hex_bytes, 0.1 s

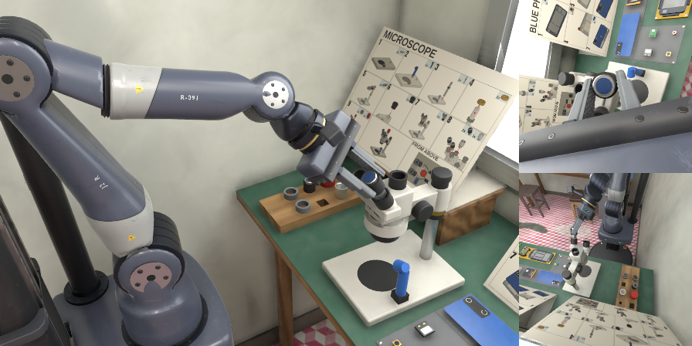R 155 459 618, 73 68 -9, -49 44 -75, 30. Base. Camera 766, -3 57 82, 100 6 0

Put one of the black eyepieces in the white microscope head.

7F080881F800800800FFF800800800
